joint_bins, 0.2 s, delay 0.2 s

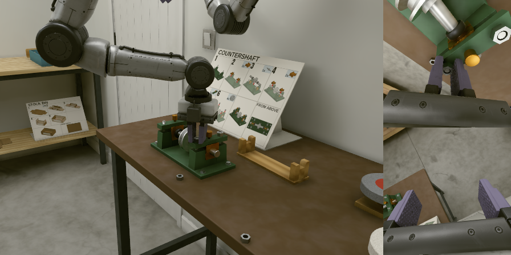R joints 35 1 8 94 48 -108 127, 593 -162 454, 25 72 -64, 94 -34 -1, 94. L joints 27 24 -125 116 10 -82 -111, 26 84 101, 0 0 -100, -79 -61 0, 16. Torso joints 753. Base. Camera -651 594 437, 76 -55 -34, -58 -81 2

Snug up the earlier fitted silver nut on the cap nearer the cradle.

128 128 128 128 128 128 128 255 132 126 124 128 130 129 113 0 128 128 128 128
